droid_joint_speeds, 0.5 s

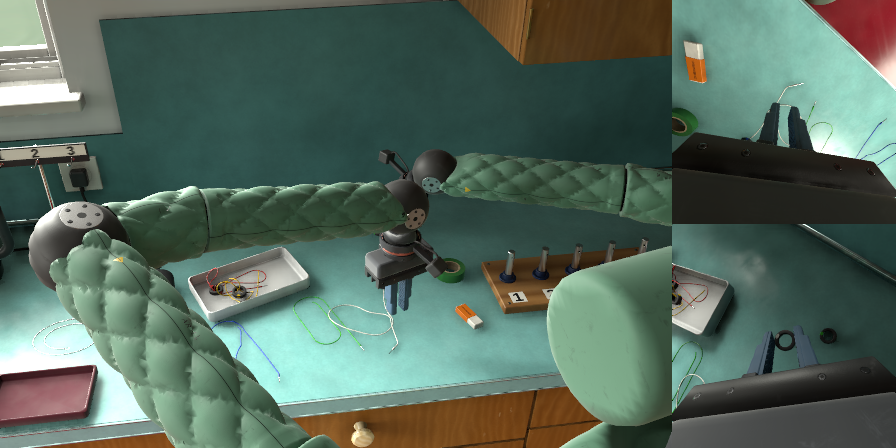R joints 89 34 -92 91 -100 46 14, 950 -19 79, 46 49 -74, 73 -69 -1, 28. L joints 107 32 -107 115 100 -77 92, 666 21 86, 0 0 -100, -20 98 0, 14. Torso joints 630. Camera -200 372 889, 80 -22 -56, -28 -96 -2

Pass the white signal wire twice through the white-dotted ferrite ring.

[0.00, 0.00, 0.00, 0.00, 0.00, 0.00, 0.00, 0.99, -0.06, 0.01, -0.02, 0.02, -0.08, 0.03, -0.56, 0.87, 0.002]
